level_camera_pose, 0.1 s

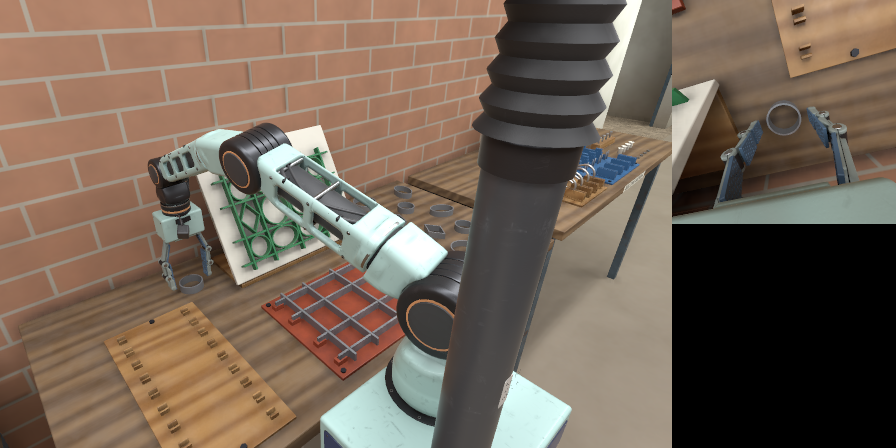R -367 611 859, 0 100 1, -75 0 -66, 80. Base. Camera 650, 0 48 88, 100 0 0
R408653465500600501425500434080 B500500500

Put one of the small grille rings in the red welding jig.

R408654465500600501425500434049
